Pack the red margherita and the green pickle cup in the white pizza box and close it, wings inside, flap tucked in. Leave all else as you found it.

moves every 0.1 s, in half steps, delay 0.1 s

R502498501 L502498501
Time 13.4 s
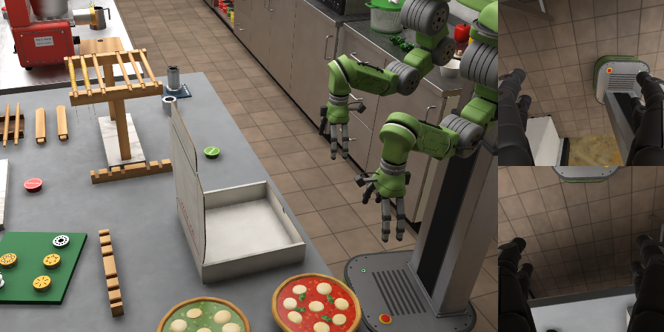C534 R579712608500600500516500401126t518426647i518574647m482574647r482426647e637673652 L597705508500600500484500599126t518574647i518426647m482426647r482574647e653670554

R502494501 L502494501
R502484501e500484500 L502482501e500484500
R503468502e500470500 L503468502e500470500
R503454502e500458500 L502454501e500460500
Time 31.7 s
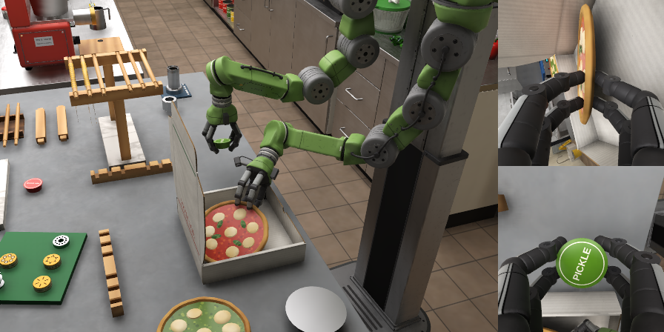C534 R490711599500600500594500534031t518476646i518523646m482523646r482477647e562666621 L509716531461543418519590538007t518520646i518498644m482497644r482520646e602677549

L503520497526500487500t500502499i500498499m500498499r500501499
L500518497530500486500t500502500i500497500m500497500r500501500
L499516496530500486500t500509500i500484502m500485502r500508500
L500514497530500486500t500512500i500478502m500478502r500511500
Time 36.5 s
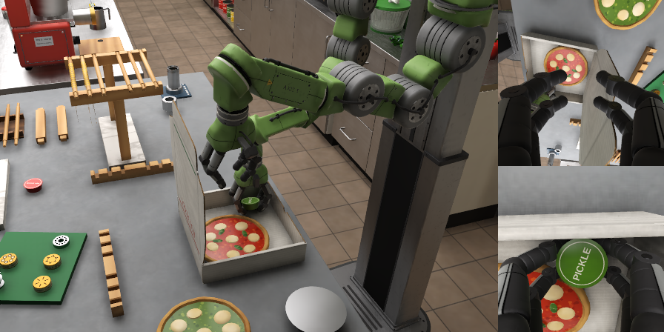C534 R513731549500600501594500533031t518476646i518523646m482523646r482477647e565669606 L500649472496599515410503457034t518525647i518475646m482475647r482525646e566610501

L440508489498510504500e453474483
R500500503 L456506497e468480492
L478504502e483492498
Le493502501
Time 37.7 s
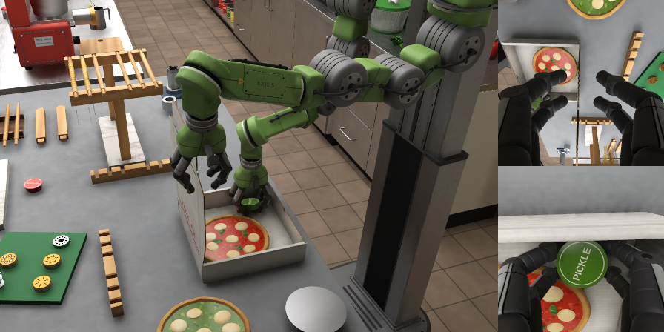C534 R513732549500600501594500533031t518476646i518523646m482523646r482477647e565669607 L486650469494599516406500467034t518525647i518475646m482475647r482525646e556604497

hold
Rt500494500i500506500m500506500r500494500
Rt500490500i500510500m500510500r500490500
hold
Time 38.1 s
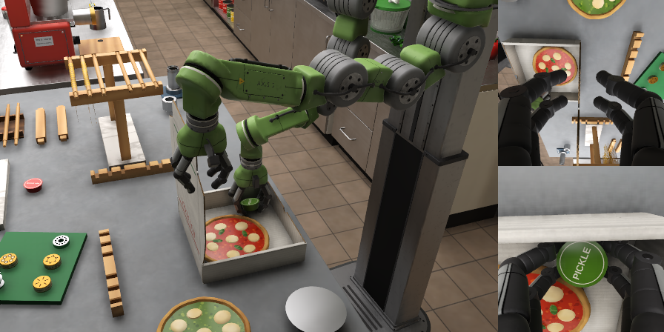C534 R513731549500600500594500533037t518473647i518526646m482526647r482474647e565669607 L487650469494598516406500467034t518525647i518475646m482475647r482525646e556604497

hold
hold
hold
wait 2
R503496503
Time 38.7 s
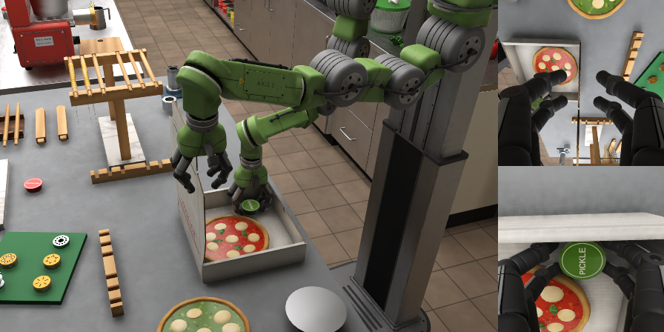C534 R513731549500600500594500533051t518467646i518533646m482533647r482467647e565669607 L487650469494598516406500467034t518525647i518475646m482475647r482525646e556604497

R504490502
R503478500
R503464500
R501446502
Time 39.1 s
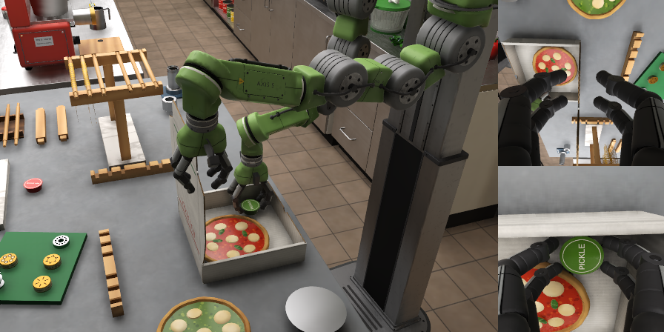C534 R513728549500600500594500533051t518467646i518533646m482533647r482467647e565669607 L487650469494598516406500467034t518525647i518475646m482475647r482525646e556604497

R495430504
R485416507499500498500
R472410510496500498500
R457408514496500498500
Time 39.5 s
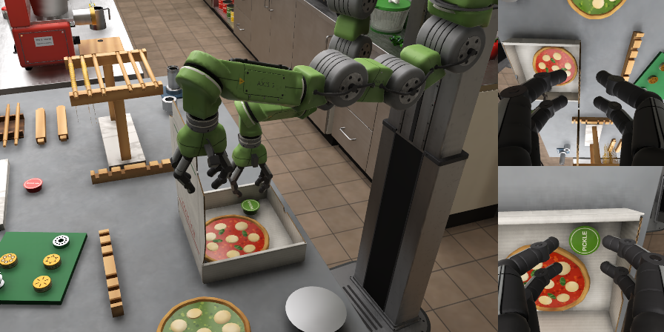C534 R511712549500600499594501533051t518467646i518533646m482533647r482467647e563664606 L487650469494598516406500467034t518525647i518475646m482475647r482525646e556604497

R450408514495500497500
R446406515493500498500
R444406517493500498500
R444406517495500497500
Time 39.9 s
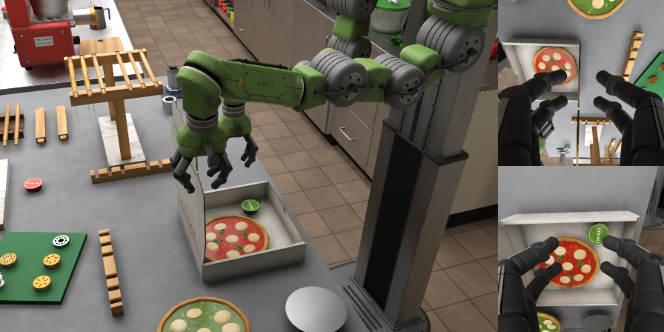C534 R499692552501600494594501533051t518466646i518533646m482533647r482467647e556654604 L486650469494598516406500467034t518525647i518475646m482475647r482525646e556604497

R444404517493500498500
R445402518493500498500
R447404517493500498500
R447406517494500499500
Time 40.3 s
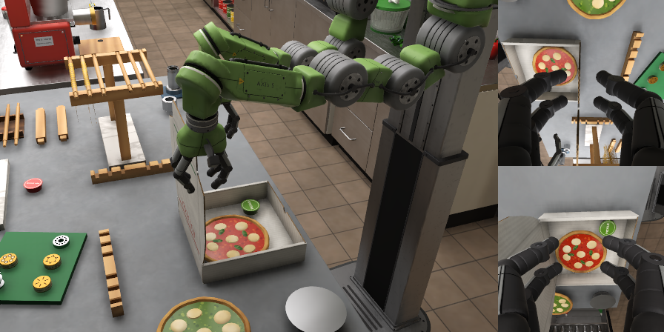C534 R486671555504599489594500533051t518466646i518533646m482533647r482467647e546639602 L486650469494599516406500467034t518525647i518475646m482475647r482525646e556604497

R446410515494500499500
R443418509493500498500
R439430500494500499500
R432460485497500500500
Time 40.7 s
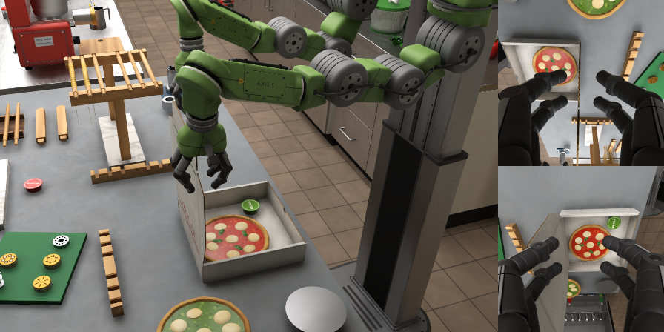C534 R474652557506599485594500533051t518466646i518533646m482533647r482467647e535621601 L486650469494599516406500467034t518525647i518475646m482475647r482525646e556604497

R428486471e435458473 Le496500498
R443504471498500501500
R463506479
R484506490
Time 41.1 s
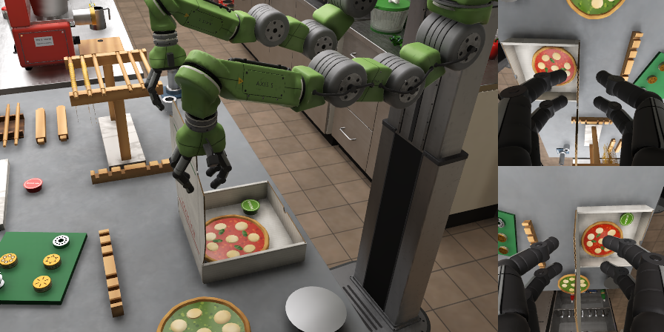C534 R459649552507598484594498533051t518466646i518533646m482533647r482467647e522611596 L486650469494599516406500467034t518525647i518475646m482475647r482525646e556604497

R499500498
hold
hold
hold
